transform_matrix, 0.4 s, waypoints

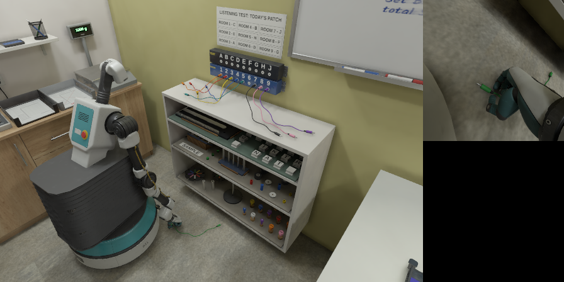R 242 -284 0, -22 7 -97, 96 -16 -22, 7, tips 17 31 106, 18 62 107, 7 43 74, -10 40 66, -21 39 59. Base. Camera -536 -1176 1549, 67 46 -58, 55 -83 -3
matrix: 0.174 0.961 -0.217 0.242 0.984 -0.163 0.066 -0.284 0.028 -0.225 -0.974 0.000; gripper: 0.007; thumb: 0.017 0.031 0.106; index: 0.018 0.062 0.107; middle: 0.007 0.043 0.074; ring: -0.010 0.040 0.066; little: -0.021 0.039 0.059
base: 0.000 0.000 0.000

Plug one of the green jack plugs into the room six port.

matrix: 0.172 0.961 -0.216 0.241 0.985 -0.161 0.067 -0.283 0.030 -0.224 -0.974 0.000; gripper: 0.000; thumb: 0.017 0.036 0.106; index: 0.019 0.055 0.108; ring: -0.010 0.040 0.065
